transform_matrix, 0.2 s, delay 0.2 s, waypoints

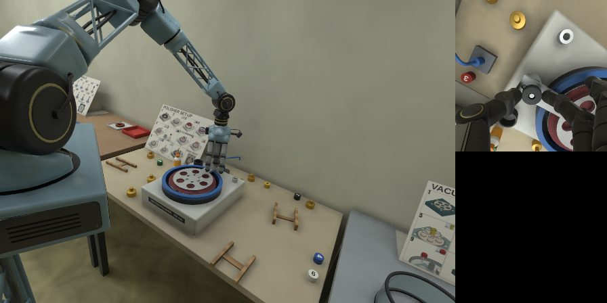R 663 358 154, 1 0 -100, -56 -83 0, 32, tips 0 -28 176, 30 94 176, 0 28 178, -30 94 176. Base. Camera 162 -456 630, 52 75 -41, 85 -51 13
matrix: 0.826 -0.563 0.007 0.663 -0.563 -0.826 -0.004 0.358 0.008 0.000 -1.000 0.154; gripper: 0.032; thumb: 0.000 -0.028 0.176; index: 0.030 0.094 0.176; middle: 0.000 0.028 0.178; ring: -0.030 0.094 0.176
base: 0.000 0.000 0.000

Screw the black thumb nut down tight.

matrix: 0.985 -0.171 0.009 0.663 -0.171 -0.985 -0.006 0.357 0.010 0.004 -1.000 0.154; gripper: 0.043; thumb: 0.000 -0.035 0.176; index: 0.030 0.108 0.169; middle: 0.000 0.033 0.178; ring: -0.030 0.109 0.168
base: 0.000 0.000 -0.001
